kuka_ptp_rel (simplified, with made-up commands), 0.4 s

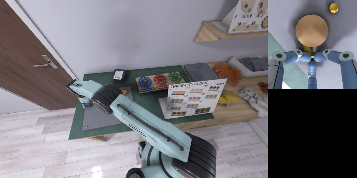R joints -51 72 45 -4 61 -162, 423 536 13, 0 0 -100, -82 -57 0, 8, tips 0 -11 132, 11 6 132, -11 6 132. Torso joints 313. Base. Head -7 56. Camera 40 201 733, 56 -7 -83, -13 -99 0

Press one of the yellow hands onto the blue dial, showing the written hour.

PTP_REL {A1 1.28, A2 -5.50, A3 5.20, A4 0.10, A5 0.14, A6 2.28}
GRIP(4.5)
